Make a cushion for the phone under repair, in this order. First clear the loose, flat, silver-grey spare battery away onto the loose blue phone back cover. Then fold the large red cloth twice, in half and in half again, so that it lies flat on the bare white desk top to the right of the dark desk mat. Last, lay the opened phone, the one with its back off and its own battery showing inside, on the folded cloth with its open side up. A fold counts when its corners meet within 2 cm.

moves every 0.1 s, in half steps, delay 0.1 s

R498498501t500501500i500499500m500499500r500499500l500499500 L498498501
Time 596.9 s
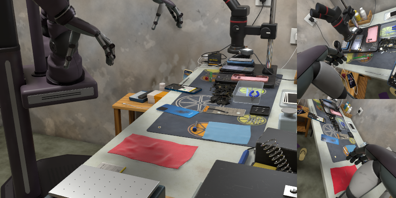C519 R453570542500600500593500536114t515476637i521609641m504609641r487610636l472611618e415489615 L521570704500600500406500465114t515524637i521391641m504391641r487390636l472389618e406504685

R502506493500504500500t500511502i500488500m500488500r500488500l501490503
R509518478500510500500t500512502l501488502
R520536456500520503500t500516501i500489500m500488500r500488500l500486501
R529554434501530504500t500513500i500488500m500488500r500488500l500489500
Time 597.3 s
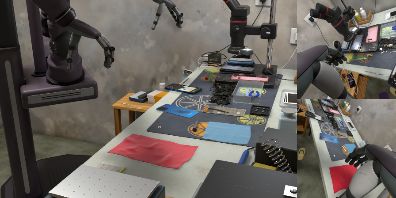C519 R454572540500600500595500532096t515487640i521598641m504598641r487599636l473599621e416490613 L521570704500600500406500465114t515524637i521391641m504391641r487390636l472389618e406504685

R537566418499536506500t500512500i500488500m500488500r500488500l500489500
R538574410498540504500t500512500i500488500m500488500r500488500l500488500
R539576407498542504500t500511500i500488500m500488500r500488500l500489500
R539576407498542504500t500510500i500488500m500488500r500488500l500489500
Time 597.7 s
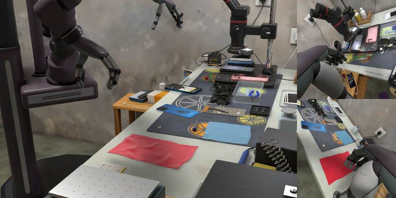C519 R462586523496600501600504507059t515506640i521580641m504580641r488581636l473581621e430497600 L521570704500600500406500465114t515524637i521391641m504391641r487390636l472389618e406504685

R540576406498542504500i500488500m500488500r500488500l500488500
R541576408496540505500t500504500i500488500m500488500r500489500l500490500
R539578412496540505500t500504500i500495500m500495500r500495500l500495500
R537578416498538504500t500506500i500496500m500496500r500496500l500498500
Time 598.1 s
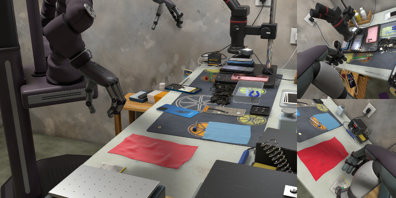C519 R469601506493600503598508481038t515513640i521566641m504566641r488567636l473569621e442508589 L521570704500600500406500465114t515524637i521391641m504391641r487390636l472389618e406504685

R534576428498534504500t500496500m500499500
R526574441499528506500t500505499i500494498m500496499
R521566457499520506500t500504500i500499500m500499500
R515558469500516503500t500509499i500497499m500498499
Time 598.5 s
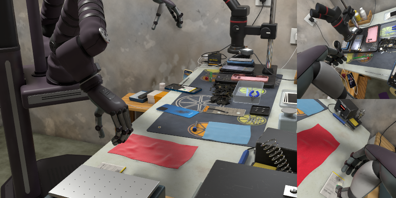C519 R475615494490599505592511463030t515518639i521562640m504563640r488565636l473568621e450520580 L521570704500600500406500465114t515524637i521391641m504391641r487390636l472389618e406504685

R510540483498510501500t500499500i500502500m500501500
R504520492t500500501i500502500
Rt500499501i500503501
hold
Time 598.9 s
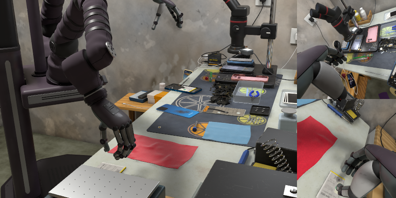C519 R476620492489599505591512459030t515519640i521564640m504564640r488565636l473568621e452524578 L521570704500600500406500465114t515524637i521391641m504391641r487390636l472389618e406504685

R498498501500500500500
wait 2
R500506503
R502518503
R505532504
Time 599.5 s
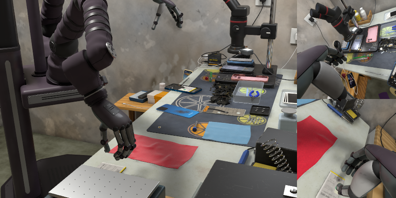C519 R476621492489599505591512459030t515519640i521565641m504564640r488565636l473568621e452524578 L521570704500600500406500465114t515524637i521391641m504391641r487390636l472389618e406504685

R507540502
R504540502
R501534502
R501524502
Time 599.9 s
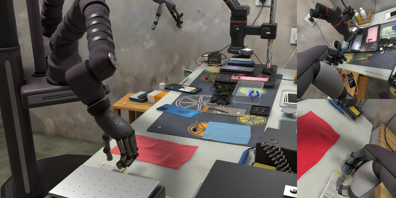C519 R477628492489599505591512459030t515519640i521565641m504564640r488565636l473568621e453527577 L521570704500600500406500465114t515524637i521391641m504391641r487390636l472389618e406504685

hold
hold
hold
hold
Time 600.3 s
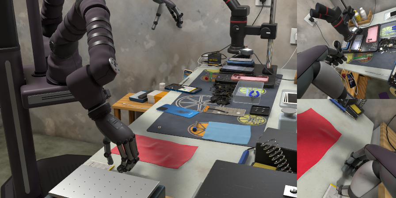C519 R478630492489599505591512459030t515519640i521565641m504564640r488565636l473568621e454529576 L521570704500600500406500465114t515524637i521391641m504391641r487390636l472389618e406504685

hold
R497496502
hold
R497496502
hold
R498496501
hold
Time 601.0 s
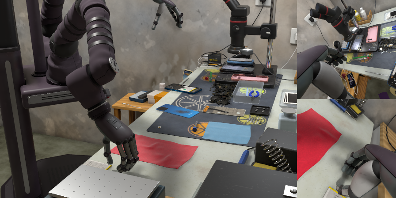C519 R477630492489599505591512459030t515519640i521565641m504564640r488565636l473568621e454529576 L521570704500600500406500465114t515524637i521391641m504391641r487390636l472389618e406504685

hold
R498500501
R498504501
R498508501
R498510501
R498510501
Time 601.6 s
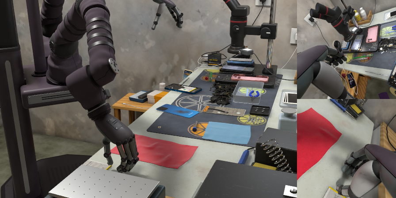C519 R478631492489599505591512459030t515519640i521565641m504564640r488565636l473568621e454529576 L521570704500600500406500465114t515524637i521391641m504391641r487390636l472389618e406504685

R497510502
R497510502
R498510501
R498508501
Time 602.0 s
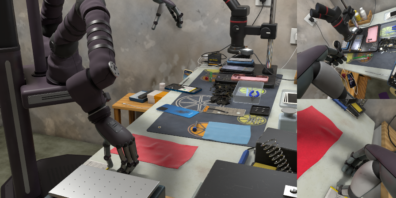C519 R477633492489599505591512459030t515519640i521564640m504564640r488565636l473568621e454530575 L521570704500600500406500465114t515524637i521391641m504391641r487390636l472389618e406504685

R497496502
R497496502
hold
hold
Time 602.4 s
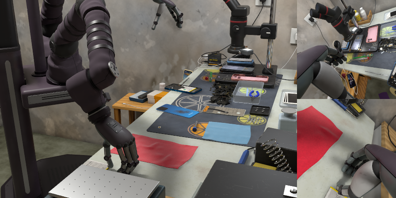C519 R477633492489599505591512459030t515519640i521564640m504564640r488565636l473568621e454530575 L521570704500600500406500465114t515524637i521391641m504391641r487390636l472389618e406504685

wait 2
R480498507i500501501
R464498512
R449498515
R446498517
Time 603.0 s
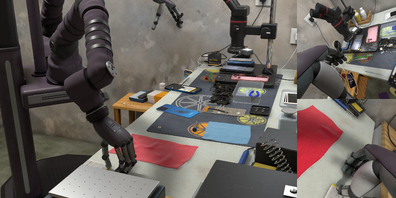C519 R475633493489599505591512459030t515519640i521565641m504564640r488565636l473568621e453529575 L522570704500600500406500465114t515524637i521391641m504391641r487390636l472389618e406504685

R447500519
R450500520
R453500520
R455498520i500499499
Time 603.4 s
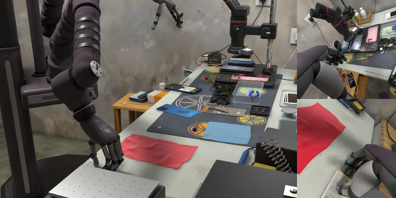C519 R465633496489599505591512459030t515519640i521565641m504564640r488565636l473568621e448524576 L521570704500600500406500465114t515524637i521391641m504391641r487390636l472389618e406504685

R457496519
R461492518
R477480512
R489468505
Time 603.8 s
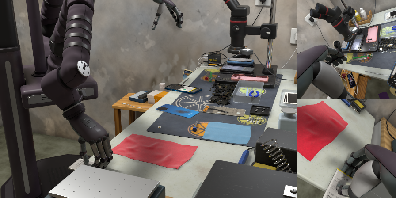C519 R458633499489599505591512459030t515519640i521564640m504564640r488565636l473568621e446522577 L521570704500600500406500465114t515524637i521391641m504391641r487390636l472389618e406504685

R498472501
hold
hold
hold
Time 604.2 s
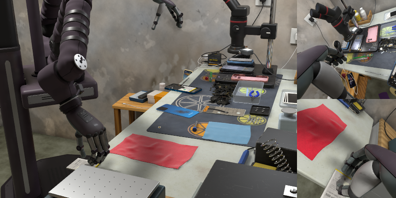C519 R457628500489599505590512459030t515519640i521564640m504564640r488565636l473568621e445519578 L521570704500600500406500465114t515524637i521391641m504391641r487390636l472389618e406504685

R492498503498498494500
R485496506497496485500
R473496510494492475500
R465496513491490467500
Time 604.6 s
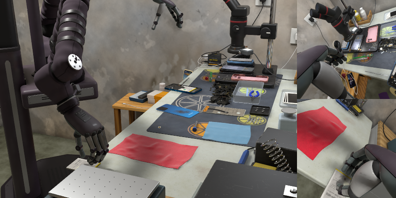C519 R455628501497600503592504461030t515519640i521564640m504564640r488565636l473568621e441518577 L521570704500600500406500465114t515524637i521391641m504391641r487390636l472389618e406504685

R462496516490488463500
R461494514488488459500
R462496513488488459500
R461498514488488459500
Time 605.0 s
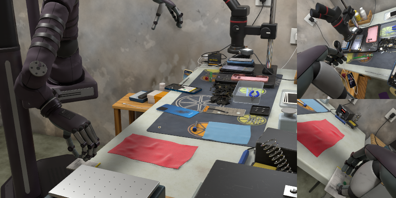C519 R450628503520598496593480469030t515519640i521564640m504564640r488565636l473568621e432519573 L521570704500600500406500465114t515524637i521391641m504391641r487390636l472389618e406504685

R462498516490488460500
R461498514490488460500
R462498513488488459500
R462500513488488459500
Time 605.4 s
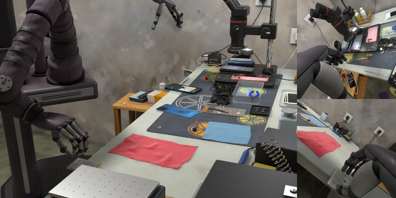C519 R444627505544589492587455479030t515519640i521564640m504564640r488565636l473568621e423525567 L521570704500600500406500465114t515524637i521391641m504391641r487390636l472389618e406504685

R464504512490486460500
R467508509490486460500
R474520505493484460500
R480532500493484460500
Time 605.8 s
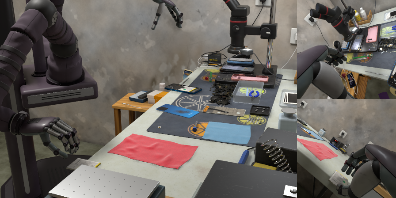C519 R440628506566575491574434489030t515519640i521564640m504564640r488565636l473568621e414537560 L521570704500600500406500465114t515524637i521391641m504391641r487390636l472389618e406504685

R489540495496482464500
R498542494496484468500
R514534495498488477500
R526522498499492486500
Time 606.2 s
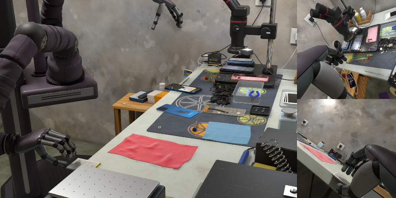C519 R440634505580560497560420498030t515519640i521564640m504564640r488565636l473568621e407555554 L521570704500600500406500465114t515524637i521391641m504391641r487390636l472389618e406504685

R534510500500496493500
R536502501
R526500501
hold
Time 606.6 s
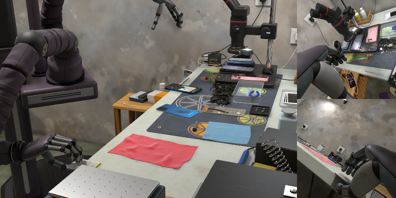C519 R445636505582557499557418499030t515519640i521564640m504564640r488565636l473568621e408557554 L521570704500600500406500465114t515524637i521391641m504391641r487390636l472389618e406504685

hold
hold
Rt500506499i500496500m500496500r500495500l500495500
hold
Rt500505500i500496500m500495500r500495500l500495500
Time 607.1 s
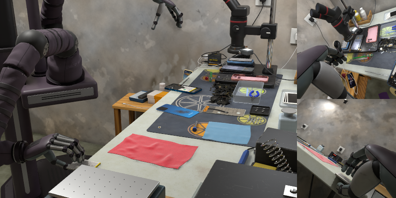C519 R446636505582557498557418499022t515524639i521561640m504561640r487561636l473564621e408557554 L521570704500600500406500465114t515524637i521391641m504391641r487390636l472389618e406504685

Rt500503500i500496500m500495500r500495500l500495500
Rt500503500i500496500m500495500r500495500l500495500
Rt500504500i500496500m500495500r500495500l500495500
Ri500496500m500495500r500495500l500495500
